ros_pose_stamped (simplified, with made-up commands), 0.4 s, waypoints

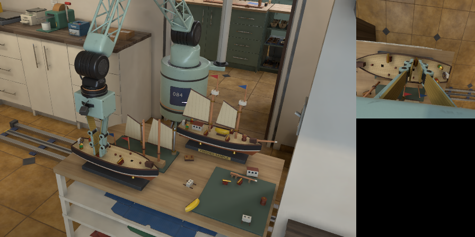R 861 -206 924, 0 0 -100, -28 -96 0, 14. Base. Camera 1814 217 1635, -87 -12 -49, -16 99 4
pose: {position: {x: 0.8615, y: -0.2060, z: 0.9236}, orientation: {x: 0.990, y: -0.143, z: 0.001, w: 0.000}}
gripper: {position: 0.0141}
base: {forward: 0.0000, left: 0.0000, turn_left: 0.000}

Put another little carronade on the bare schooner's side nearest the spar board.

pose: {position: {x: 0.8616, y: -0.2060, z: 0.9236}, orientation: {x: 0.990, y: -0.143, z: 0.000, w: 0.000}}
gripper: {position: 0.0244}
